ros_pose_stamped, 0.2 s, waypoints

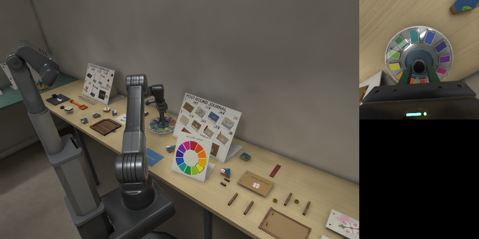R 526 520 62, 0 0 -100, 32 95 0, 38. Base. Camera -181 -726 928, 48 70 -53, 80 -60 -7
pose: {position: {x: 0.5262, y: 0.5203, z: 0.0620}, orientation: {x: -0.163, y: -0.987, z: 0.001, w: 0.001}}
gripper: {position: 0.0377}
base: {forward: 0.0000, left: 0.0000, turn_left: 0.000}

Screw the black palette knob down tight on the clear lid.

pose: {position: {x: 0.5261, y: 0.5203, z: 0.0620}, orientation: {x: 0.032, y: -0.999, z: 0.000, w: 0.001}}
base: {forward: -0.0001, left: 0.0001, turn_left: 0.000}
